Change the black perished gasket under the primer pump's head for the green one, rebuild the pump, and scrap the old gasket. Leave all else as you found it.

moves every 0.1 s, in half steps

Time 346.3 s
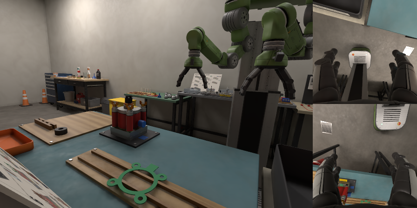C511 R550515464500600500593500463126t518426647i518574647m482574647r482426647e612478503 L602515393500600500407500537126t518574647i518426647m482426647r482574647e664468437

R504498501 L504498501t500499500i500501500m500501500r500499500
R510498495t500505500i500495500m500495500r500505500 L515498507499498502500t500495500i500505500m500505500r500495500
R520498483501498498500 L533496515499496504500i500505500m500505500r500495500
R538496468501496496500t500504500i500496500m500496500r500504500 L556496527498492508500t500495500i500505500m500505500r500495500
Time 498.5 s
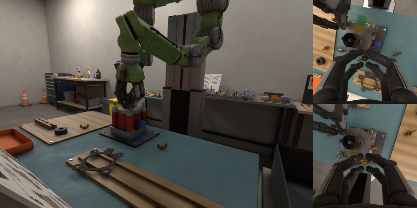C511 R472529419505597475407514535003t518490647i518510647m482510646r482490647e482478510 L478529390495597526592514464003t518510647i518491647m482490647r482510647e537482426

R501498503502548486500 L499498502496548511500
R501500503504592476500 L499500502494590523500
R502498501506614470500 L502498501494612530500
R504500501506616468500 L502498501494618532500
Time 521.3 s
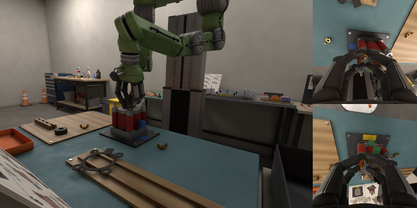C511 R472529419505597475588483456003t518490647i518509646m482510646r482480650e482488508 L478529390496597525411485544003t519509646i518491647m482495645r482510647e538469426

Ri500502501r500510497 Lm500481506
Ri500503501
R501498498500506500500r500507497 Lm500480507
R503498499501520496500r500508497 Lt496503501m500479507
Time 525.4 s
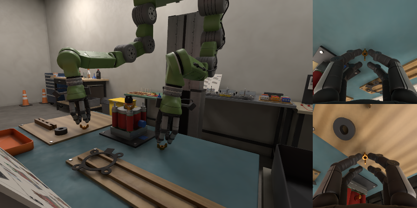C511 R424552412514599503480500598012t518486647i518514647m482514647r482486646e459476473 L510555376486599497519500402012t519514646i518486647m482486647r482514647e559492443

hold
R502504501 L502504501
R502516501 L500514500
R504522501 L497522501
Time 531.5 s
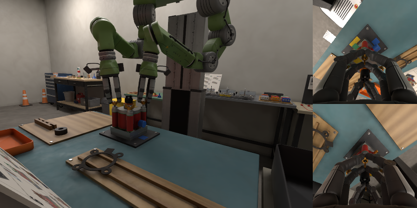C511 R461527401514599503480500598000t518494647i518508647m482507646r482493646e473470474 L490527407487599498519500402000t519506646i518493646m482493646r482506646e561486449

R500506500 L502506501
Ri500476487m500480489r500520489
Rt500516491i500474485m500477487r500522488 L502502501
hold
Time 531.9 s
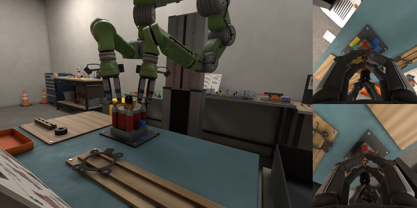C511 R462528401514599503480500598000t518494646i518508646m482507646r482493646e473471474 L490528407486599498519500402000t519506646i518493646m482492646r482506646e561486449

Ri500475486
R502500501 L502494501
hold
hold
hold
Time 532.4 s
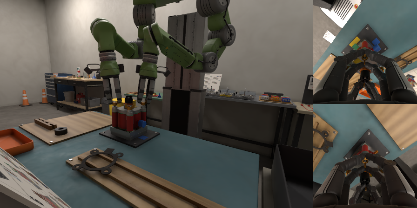C511 R462528401513599503480500598000t518495646i518508646m482507646r482494646e473471474 L490528407487599497519500402000t519506646i518493646m482492646r482506646e561486449

Rt500514493i500478489m500480490r500518491 Lt499488494i501519490m501520490r501479489
Rt500506497i500490496m500491496r500508496 Lt500495497i500508496m500509496r500491496
Rt500499500i500500501m500501500r500499500 Lt500501500i500499500m500499500r500501500
Rt500499500i500501500 Lt500501500
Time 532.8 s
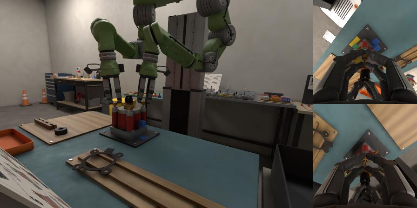C511 R462528401513599503480500598001t518493646i518510647m482509647r482492646e473471474 L490527407487599497519500402001t519508646i518491646m482491647r482508647e561486449

Rt500498500i500501500m500501500r500499500 Lt500501500i500499500m500499500r500501500
Rt500498500i500501499m500501500r500498500 Lt500502500i500498500m500498500r500502500
Rt500495500i500504499m500504500r500495500 Lt500504500i500496500m500496500r500504500
Rt500495500i500504499m500505499r500495500
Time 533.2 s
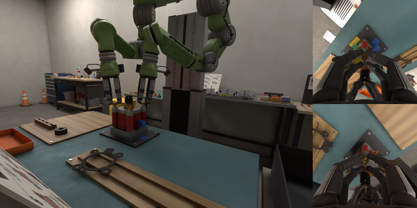C511 R462528401514599503480500598007t518489646i518513647m482512647r482489646e473471474 L490527407487599498519500402007t519511646i518488646m482488647r482511647e561486449

Rt500496500m500504500 Lt500502500r500504500
Ri500501500m500502500 Lt500501500
R499496502t500499500 Li500499500
R497490501i500499500 L501492503t500501501
R496480501t500501500m500499500 L503484503499498502500t499499501i500502500m500502500r500497500
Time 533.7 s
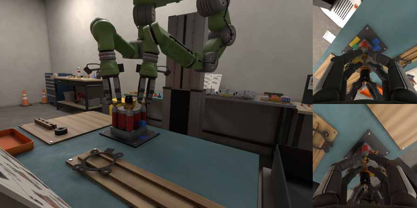C511 R461527401514599503480500598012t518486646i518515646m482514646r482486646e473471474 L490527407487599498519500402010t519513646i518486647m482486647r482514647e561486449

R494472500499490497500t500504500i500496500m500496500r500504500 L504476501501490504500t499499500i500503499m500503499r500496499
R494470500498476493500t500501500i500498500m500498500r500501500 L506472502502478507500t500493497i500510496m500511496r500489496
R494480500494448487500t500506498i500491497m500490497r500509497 L505480504506448513500t500498500i500502500m500502500r500498500
R494490500489420484500t500501500i500498500m500498500r500502500 L505492504514418515500t500494498i500506498m500506498r500493497
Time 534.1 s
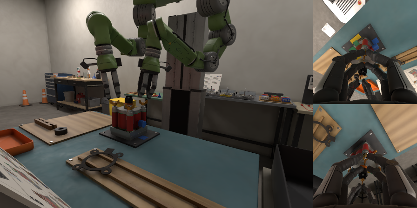C511 R460522401518598504462504592005t518489646i518511646m482510646r482490646e471467472 L491522407482598496537503407000t518509645i518493644m482493645r482507645e563486450

R496498501482402484500t500505498i500493497m500493497r500507497 L506498502518402516500t500502501i500496502m500497502r500503501
R497500501478398484500t500498501i500503502m500502502r500497502 L504502501520398515500t500502501i500498502m500498501
R501508503477400488500t500502499i500497499m500496499r500503499 L499510502523400512500t500502501
R505518504477406493500t500507497i500490496m500489495r500510496 L496518501525408508500
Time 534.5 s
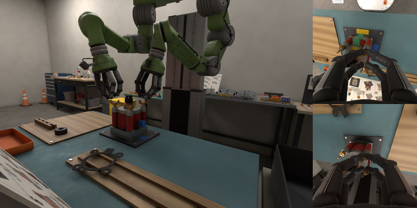C511 R459523401525597505412521543001t518491646i518508646m482508646r482492645e469463470 L491523407474597495588521457004t518510646i518490647m482491646r482509646e565491452

R508524502482434496500t500499501i500502501m500502501r500498501 L496524501518436504500
R508524502490470499500i500504502 L496522501508468501500
R505516504502510501500 L497514501496510499500
R503506503511544504500 L499506502488544498500
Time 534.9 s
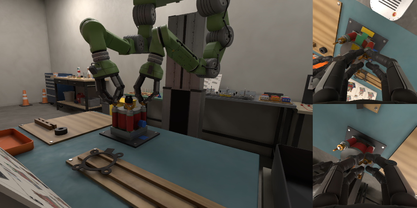C511 R461528401525597505405524518003t518491646i518509646m482509647r482491646e470465471 L490527407475597495595524482004t518510646i518490647m482490646r482510646e565493452

R502498501518568504500m500501500 L501500503482568496500
R501498503522582505500 L501498503478582495500
R500498500523594506500 L501500503476594496500
R502500501525602506500r500498501 L500500500474602496500
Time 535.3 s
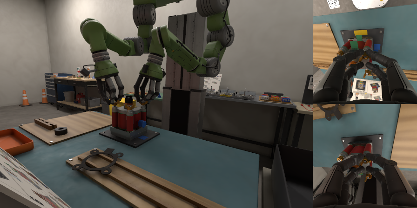C511 R461527401525597505430515569003t518491647i518510646m482510647r482492646e470467471 L490527407474597495570515430003t518510646i518490647m482490646r482510646e566492452

R502500501527606507500 L502500501472606495500
R500500500530608506500r500496502e499508497 L502498501470608494500
R500500500528608505500 L502498501470608494500
R500502500527608507500r500494503 L500500500470608494500e503484503
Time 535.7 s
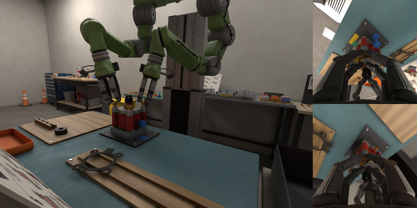C511 R461527401526597505499495600003t518490647i518510647m482510647r482494645e470470471 L490527407474597495500495400003t518510646i518490647m482491646r482510646e566490452

R501502503529608507500r500493503 L501502503472606495500
R501504503530606506500r500491504 L504502501472604495500m500499501
R502504501520572504500r500491504 L502502501480572496500m500497502
R500502500508532502500r500493502 L502502501490532497500
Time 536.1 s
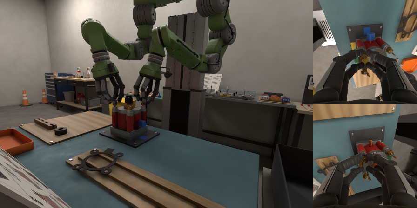C511 R461528401525597505563480575003t518490647i518510647m482510647r482488648e470473471 L489527407474596495437479425003t518510646i518490647m482492646r482510646e567487453

L502502501m500496502
R501498503500500500500
Rr500500499 Lm500497501
R504498501502502501500r500503499 L504500501500502500500
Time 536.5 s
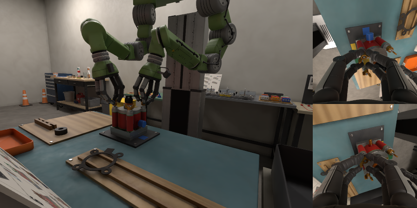C511 R461528401525597505565479573004t518490647i518510647m482510647r482485648e470473471 L489528407475597495434479427003t518510646i518490647m482490647r482510646e567487453

R502498501510534501500r500505499 L502500501490534499500
R502498501520576504500r500505499 L502498501480576498500
R502498501525602506500r500505498 L502498501474602496500
R504500501527608507500r500505498 L502500501472608495500m500498500
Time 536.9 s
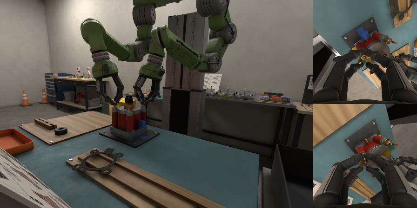C511 R461528401525597505590475534003t518490647i518509646m482510647r482489647e470475471 L489528407474597495409474466003t518510646i518490647m482489647r482510646e567486453

R504500501528608505500 L504500501470608494500
R502500501528608505500r500501500 L502500501470608494500
R500498500528608505500r500499500 L502500501470608494500
R500498500528602505500i500503501 L502498501472602495500
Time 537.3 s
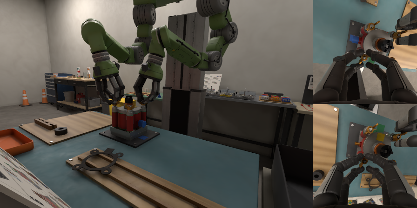C511 R461528401525597505587479456002t518490647i518508646m482510647r482491646e470479470 L490528407475597495413480545003t518509646i518490647m482490646r482510646e568484453

R496482499510534503500 L506482502492534499500
R492464498486448498500e497464495 L510464501514448502500t500501501m500499501
R494468500472396495500 L508466502528396505500t500501500
R499486504468382494500i500499500 L505486504532382506500m500502500
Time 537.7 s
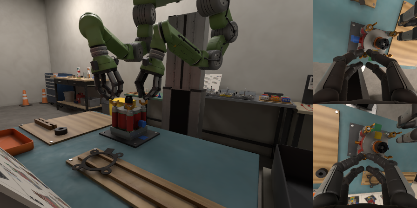C511 R459523400525597505593477472004t518490647i518511647m482510647r482490646e469474470 L491523407475597495407477528004t518510647i518490647m482488647r482510646e568483453

R501496504470382494500i500499500 L503498503532382506500
R499498502470382494500 L501500503530382506500
R502500501470382494500 L499498502530382506500e497506497
R502500501468382494500 L499498502532382506500
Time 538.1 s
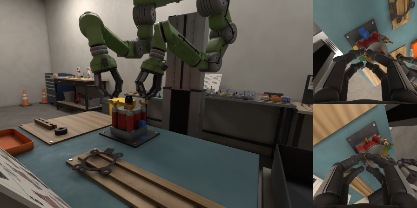C511 R459522401525597505579477557003t518490647i518510647m482510647r482490646e469470470 L491522407474597495421476443004t518510646i518490647m482490647r482510646e567486453

R501498503469382492500 L502500501532382506500
R501498503470382494500 L502500501532382506500
R501500503468382494500 L499498502532382506500
R501500503468382494500 L499498502532382506500
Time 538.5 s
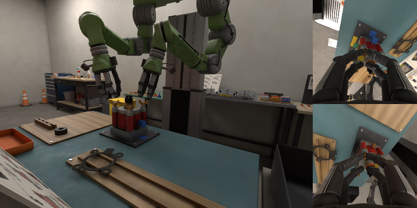C511 R460522401525597505506493600003t518490647i518510647m482510647r482490646e469467470 L491522407474597495494493400004t518510646i518490647m482490647r482510646e566488452

R499498502468382494500 L501500503530382506500
R499498502468382494500 L499500502530382506500
R505516504468382494500e502482501 L496516501532382506500
R511534504470386494500e504490501 L492534499532386506500e497516497
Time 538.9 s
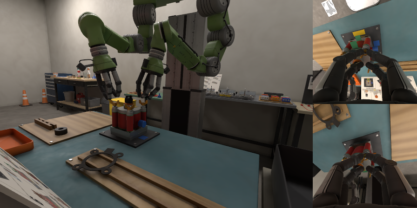C511 R460524401525597505428515568003t518490647i518510647m482510647r482490646e469463471 L491524407475597495571515431004t518510646i518490647m482490647r482510646e565492452

R510530503480420496500e502500501 L494530500522422505500e500508500
R504512501490466499500e501500498 L497512501508466502500e500504500
Re500504500 Le500502500
L501498503500500500500
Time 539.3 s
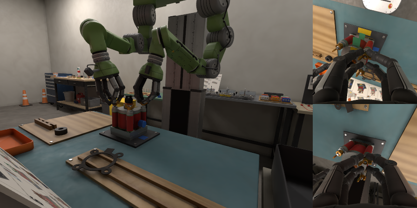C511 R461528401525597505409522537003t518490647i518510647m482510647r482490646e470463471 L490528407475597495590522463004t518510646i518490647m482490647r482510646e565493452

hold
hold
hold
L500500500
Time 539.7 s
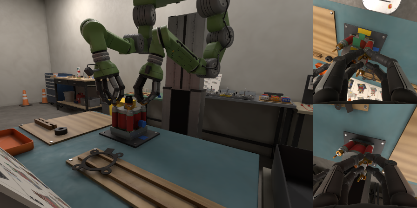C511 R461528401525597505410522537003t518490647i518510647m482510647r482490646e470463471 L490528407475597495590522462004t518510646i518490647m482490647r482510646e565493452

R501504503 L499504502
hold
L501500503
hold
hold
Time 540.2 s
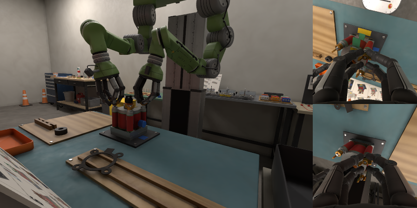C511 R461528401525597505410522537003t518490647i518510647m482510647r482490646e470464471 L489528407475597495590522462004t518510646i518490647m482490647r482510646e565493452

R501498503514548502500 L501500503488548498500
R501498503526596504500 L501500503474596496500
R500498500530616506500 L501500503468616494500
R500500500529618507500r500499501 L501500503468618494500
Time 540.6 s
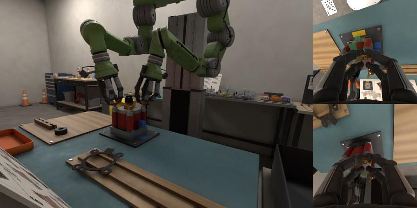C511 R461528401526597505443511581003t518490647i518510647m482510647r482491646e470466471 L489528407474597495557511419004t518510646i518490647m482490647r482510646e566492452

R500500500531618508500 L502500501468618494500
R501500503532618506500 L502500501468618494500t500499501m500499500
R501502503532618506500r500496502 L502500501468618494500
R499502502532618506500 L501502503468618494500
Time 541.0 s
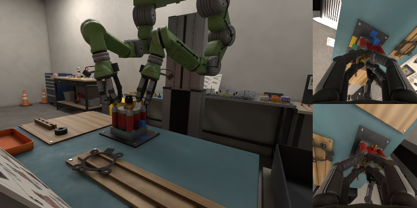C511 R461528401525597505524489596003t518490647i518510647m482510647r482493646e470470471 L489528407474596495475488404003t518510647i518490647m482492646r482510646e566490452

R500502500532618506500r500495502e499512497 L502502501468618494500t500500499m500497500
R500500500532618506500r500496501 L502502501468618494500
R501500503532618506500r500496501 L504500501468618494500
R501500503532618506500 L504500501466618493500m500498501
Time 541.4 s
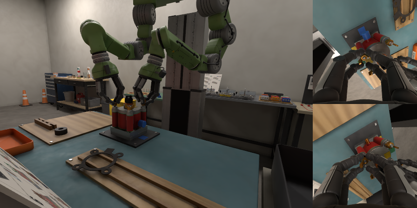C511 R461528401526596505588474540003t518490647i518510647m482510647r482488647e470473471 L489528407474597495412475460003t519510646i518490647m482490646r482510646e567487453

R502498501531618508500r500499500 L502498501468618494500m500498501
R502498501531620508500 L502500501468620494500t500501501
R502500501532618506500i500501500r500502499 L502500501468618494500m500498501
R500496500526602504500 L502496501472602495500
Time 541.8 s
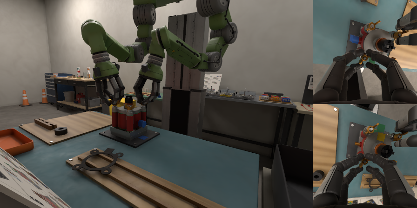C511 R461528401525597505587480454002t518490647i518508646m482510647r482488647e470477470 L490528407475597495414480546004t519510647i518490647m482490646r482510646e567485453

R496478499506522502500i500502500 L506480502494524500500
R492464499484436497500i500503501r500501500e496464494 L510464503517436506500m500499501
R494470500473392493500i500501500r500501500e497460497 L508470502529390507500m500501500
R499488502468382494500e500472500 L505488504532382506500
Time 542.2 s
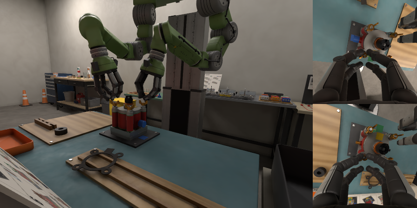C511 R459523401525597506594477476004t518490647i518510647m482510647r482489647e469472470 L491523407474596495406476524004t519510647i518490647m482488647r482510646e568484453

R501498503468382494500 L501498503532382504500
R501500503468382494500 L499498502532382506500
R499498502468382494500 L499498502532382506500
R501498503468380494500 L501500503532382506500
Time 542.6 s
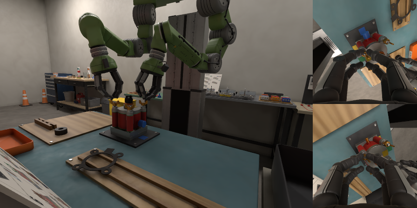C511 R459523401525597505576477561004t518490647i518510646m482510647r482490647e469469470 L491523407474596495424476440004t519510647i518490647m482489647r482510646e567487453

R501500503470382494500 L502500501532382506500
R501500503470382494500 L502500501532382506500
R502498501468382494500 L501500503532382504500
R502498501469382492500 L501498503532382504500
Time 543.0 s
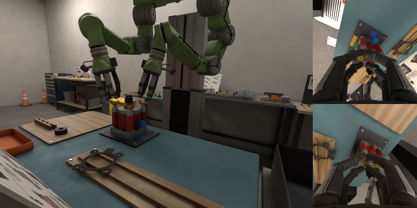C511 R459523401525597505501494600004t518490647i518510646m482510647r482490647e469465470 L491523407474596495498495400004t519510647i518490647m482489647r482510646e566490452

R499498502468382494500e498476499 L501498503530382506500
R501502503468382494500 L499502502530382506500
R507520504468382494500 L494520500532382506500
R511536506470390494500 L492536499530390506500
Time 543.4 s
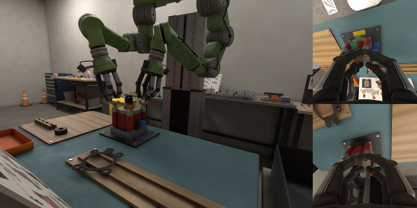C511 R460525401525597505425516565004t518490647i518510646m482510647r482490647e469462470 L490525407475597495574516435004t519510647i518490647m482489647r482510646e565493451

R508528502482430496500 L494528500518430504500
R504510501494474498500 L499510502508474502500
R502498501498496499500
hold
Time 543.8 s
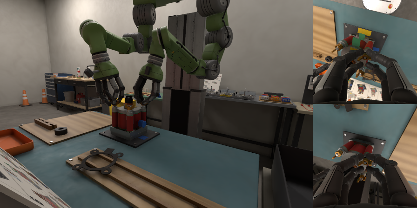C511 R461529401525597506410522537004t518490647i518510646m482510647r482490647e470462471 L490529407474597495590522462004t519510647i518490647m482489647r482510646e565495451

L501498503
hold
R499498502506526502500 L499500502492526498500
R499498502518572504500 L499500502480570496500
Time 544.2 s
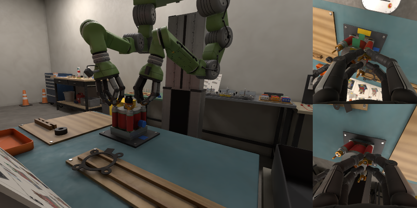C511 R461528401525597505412521543004t518490647i518510646m482510647r482490647e470463471 L490529407475597495587521456004t519510647i518490647m482489647r482510646e565494451

R501500503527606507500 L501498503472604495500
R501500503532616506500 L501498503468616494500
R500500500532618506500 L502498501468618494500
R500500500531618508500e499510497 L501500503468620494500
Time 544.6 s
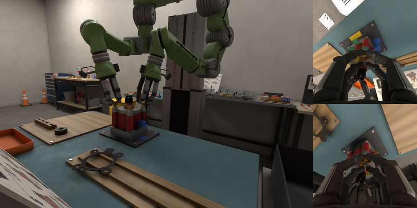C511 R461528401526596505471503596004t518490647i518510646m482510647r482492646e470466471 L489528407475597495529502404004t519510647i518490647m482490647r482510646e565493452

R500502500531618508500 L501502503468620494500
R499502502532618506500r500496501 L502502501468618494500
R499502502532620506500r500496502 L502500501468618494500
R499500502531618508500r500496502 L502500501468618494500
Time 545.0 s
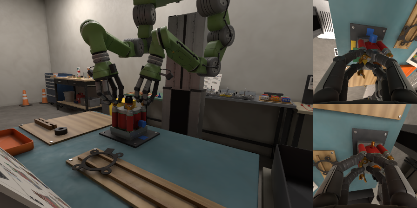C511 R461529401526597505553481582004t518490647i518510646m482510647r482491646e470469471 L489528407474597495446481418004t519510647i518490647m482491646r482510646e566491452

R501498503531618508500r500497501 L502500501468618494500
R501498503530618506500r500497501 L502500501468618494500
R502500501530618506500 L502500501468618494500
R502500501532618506500e499510496 L502500501468618494500t500500499
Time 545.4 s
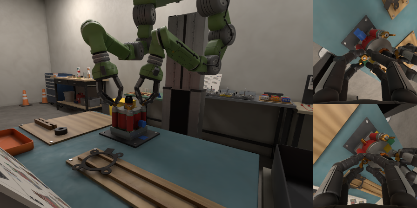C511 R461529401525597505596474508004t518490647i518510646m482510647r482488647e470473471 L489529407475597495404474492004t519510647i518490647m482491646r482510646e567489452

R502498501532618506500i500500501r500500499 L502500501468618494500t500499499
R503498499532618506500r500502499 L502500501468618494500
R498488499518568504500 L504488501482568498500m500498500
R492468499494476500500 L508468502506478502500t499500500
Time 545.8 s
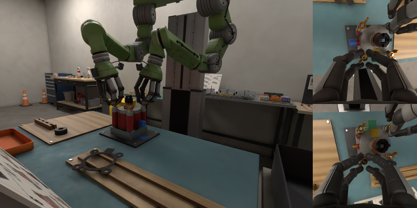C511 R461528401525597505576484438003t518490647i518509647m482510647r482489647e470475470 L490528407475597495424483563003t519509646i518490647m482490646r482510646e567487453

R492464499474408496500 L510464503523408506500
R496480501471384493500 L505480504532384506500m500500501e498500499
R499494502471382493500 L503494503532382506500m500501500
R499498502468382494500 L501498503532382506500
